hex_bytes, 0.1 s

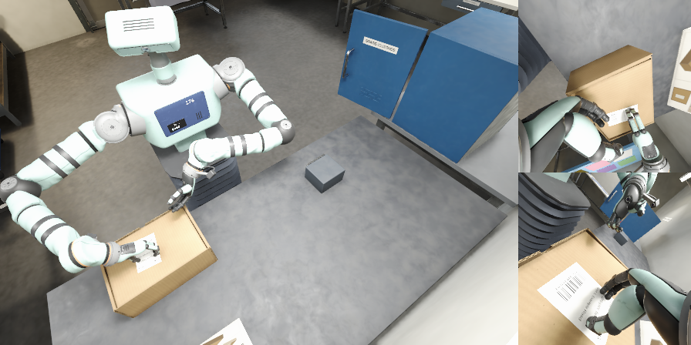R -423 790 288, 0 100 0, 89 0 45, 40, tips 12 13 104, 18 66 105, 3 65 105. L -331 697 416, -56 -2 -83, 18 -98 -10, 40, tips 13 -13 104, 18 -65 105, 4 -65 105. Base. Camera 925, -6 79 61, 100 7 0

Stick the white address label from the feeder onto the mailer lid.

8018017CB8008008007FC8008008008008008007FA80280D800800800800800800820800800800800800800800800800800800800
